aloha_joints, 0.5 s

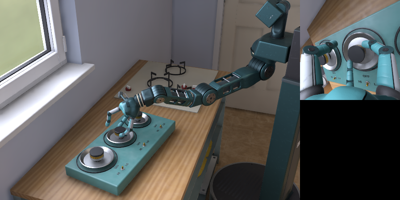R joints -67 74 39 -27 -43 -155, 433 687 116, 37 42 -83, -55 -63 -56, 70, tips 0 -44 152, 37 21 153, -37 21 152. Torso joints 389. Base. Camera -524 1606 1004, 56 -67 -49, -77 -63 -1
[-1.173, 1.283, 0.681, -0.466, -0.746, -2.697, 0.47, 0.000, -0.044, 0.152, 0.037, 0.021, 0.153, -0.037, 0.021, 0.152, 0.389, 0.000, 0.000, 0.000]

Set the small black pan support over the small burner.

[-1.173, 1.320, 0.668, -0.455, -0.768, -2.713, 0.49, 0.000, -0.044, 0.152, 0.038, 0.022, 0.153, -0.039, 0.023, 0.152, 0.389, 0.000, 0.000, -0.001]
